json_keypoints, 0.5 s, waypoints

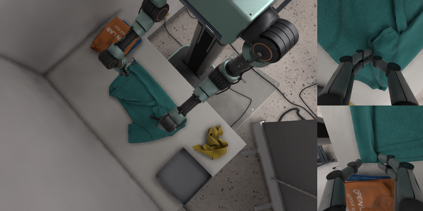R 380 -186 81, -30 13 -95, 95 -8 -31, 36, tips 0 -27 146, 12 26 146, -12 26 147. L 449 157 51, 4 -15 -99, -90 -44 3, 0, tips 0 4 145, 12 -4 146, -12 -6 148. Base. Camera 496 179 1322, -7 -7 -99, -74 67 0
{"right": {"points": [415.5, -202.4, 194.6, 353.4, -184.2, 89.7, 406.8, -188.7, 72.4], "thumb": [0.0, -27.3, 145.5], "index": [11.5, 26.3, 146.5], "middle": [-11.5, 26.0, 146.6]}, "left": {"points": [444.5, 175.2, 169.7, 440.2, 152.8, 51.5, 458.2, 161.5, 50.8], "thumb": [0.0, 3.6, 145.4], "index": [11.5, -4.0, 146.3], "middle": [-11.5, -5.5, 148.2]}, "base": [0.0, 0.0, 0.000]}

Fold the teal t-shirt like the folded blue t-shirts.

{"right": {"points": [415.7, -202.4, 194.6, 353.3, -184.1, 89.8, 407.1, -188.7, 72.3], "thumb": [0.0, -27.6, 145.6], "index": [11.5, 26.9, 146.4], "middle": [-11.5, 26.9, 146.6]}, "left": {"points": [455.4, 183.8, 151.6, 452.5, 164.6, 32.8, 470.9, 172.4, 32.7], "thumb": [0.0, -25.3, 125.8], "index": [11.5, 17.1, 134.3], "middle": [-11.5, 21.2, 132.3]}}
